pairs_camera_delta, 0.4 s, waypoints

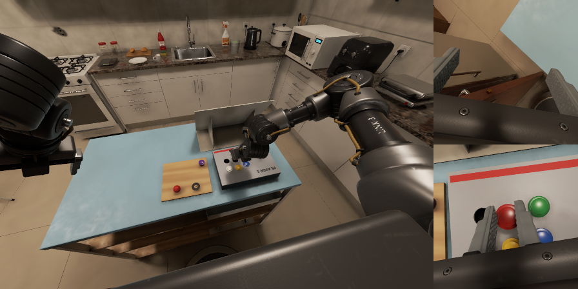R 98 42 715, -19 14 97, 94 -26 22, 23. L -417 70 336, -61 58 53, 62 -6 78, 110. Base. Camera 680, 0 -66 -75

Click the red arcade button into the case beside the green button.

R: position x=-1 y=+4 z=+5 rotation rx=+0.1 ry=+0.3 rz=+0.2 grip=-23 | L: position x=-2 y=+0 z=+1 rotation rx=-0.2 ry=+0.4 rz=-0.3 | base forward=+0 left=+0 turn_left=+0.0
